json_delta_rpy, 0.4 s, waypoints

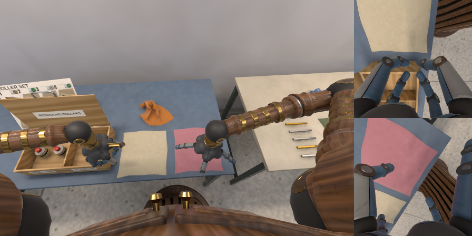R 339 -162 143, 0 0 -100, -95 32 0, 129, tips 0 -78 179, 146 0 158, 0 70 179, -145 0 158. L 359 320 158, 0 -1 -100, -71 -71 1, 33, tips 0 27 179, 27 0 179, 0 -26 178, -27 0 179. Base. Camera 103 -4 923, 52 -4 -86, -7 -100 0

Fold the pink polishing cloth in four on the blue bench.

{"right": {"position": {"x": 0.8, "y": 4.2, "z": -11.2}, "rotation": {"roll": -0.1, "pitch": 0.2, "yaw": 4.8}, "grip": 0.50, "thumb": {"thumb_x": 0.0, "thumb_y": 15.2, "thumb_z": 0.0}, "index": {"index_x": 0.8, "index_y": 0.0, "index_z": -0.5}, "middle": {"middle_x": 0.0, "middle_y": -19.6, "middle_z": 0.0}, "ring": {"ring_x": -0.1, "ring_y": 0.0, "ring_z": -0.1}}, "left": {"position": {"x": 0.2, "y": 0.3, "z": -0.2}, "thumb": {"thumb_x": 0.0, "thumb_y": -0.1, "thumb_z": 0.0}, "index": {"index_x": -0.1, "index_y": -0.1, "index_z": -0.1}, "middle": {"middle_x": 0.0, "middle_y": -0.8, "middle_z": -0.6}, "ring": {"ring_x": 0.1, "ring_y": 0.0, "ring_z": 0.0}}, "base": {"forward": 0.1, "left": 0.2, "turn_left": 0.0}}
